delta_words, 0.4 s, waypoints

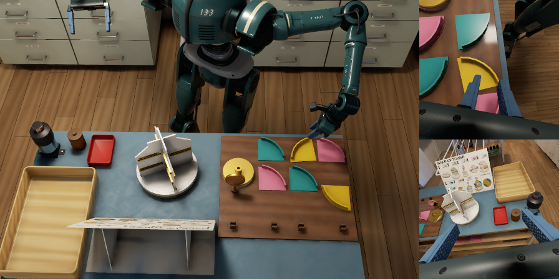R -430 1121 1234, 5 56 -83, -100 2 -5, 110. L 342 1415 1004, -40 91 13, 36 2 93, 30. Base. Camera 1527, -2 82 57, 100 2 0

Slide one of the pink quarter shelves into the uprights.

R right 0 L right 77 down 26 away 17 tipaway 1 ccw 3 tipright 1
